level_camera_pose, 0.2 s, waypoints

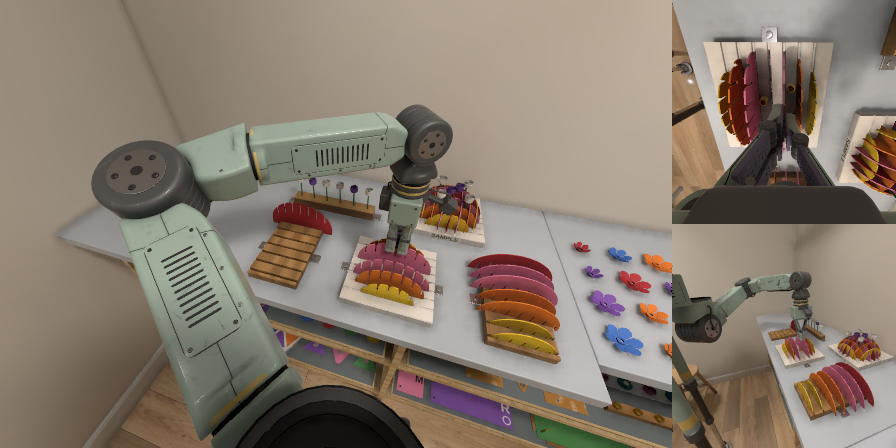R 130 423 372, 2 100 -1, 30 0 95, 1. Base. Camera 515, 0 70 72, 100 0 0
R533606343502600499530500595001 B500500500

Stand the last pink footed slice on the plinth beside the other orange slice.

R533607343501600500530500595000
